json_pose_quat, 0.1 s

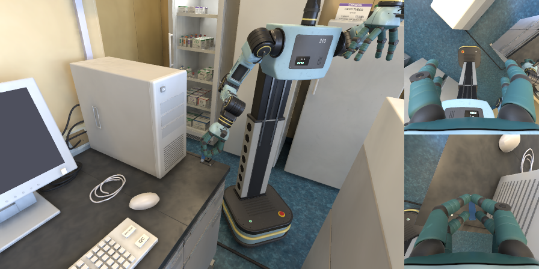R 255 -510 102, 13 -51 -85, -31 -83 46, 0, tips 19 -8 130, 19 5 130, -19 15 132, -19 -12 131. L 410 -40 513, 0 0 -100, 0 -100 0, 112, tips 19 66 131, 19 -66 131, -19 -66 131, -19 66 131. Camera 949 -759 612, -82 27 -50, 28 96 5
{"right": {"position": [0.255, -0.510, 0.102], "rotation": [0.255, 0.952, -0.138, 0.103], "gripper": 0.000, "thumb": [0.019, -0.008, 0.130], "index": [0.019, 0.005, 0.130], "middle": [-0.019, 0.015, 0.132], "ring": [-0.019, -0.012, 0.131]}, "left": {"position": [0.410, -0.040, 0.513], "rotation": [0.001, -1.000, 0.000, 0.001], "gripper": 0.112, "thumb": [0.019, 0.066, 0.131], "index": [0.019, -0.066, 0.131], "middle": [-0.019, -0.066, 0.131], "ring": [-0.019, 0.066, 0.131]}}

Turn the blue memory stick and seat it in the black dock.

{"right": {"position": [0.235, -0.498, 0.100], "rotation": [0.220, 0.974, 0.008, 0.047], "thumb": [0.019, -0.006, 0.130], "index": [0.019, 0.002, 0.129], "middle": [-0.019, 0.007, 0.129], "ring": [-0.019, -0.005, 0.129]}, "left": {"rotation": [0.000, -1.000, 0.000, 0.000]}}
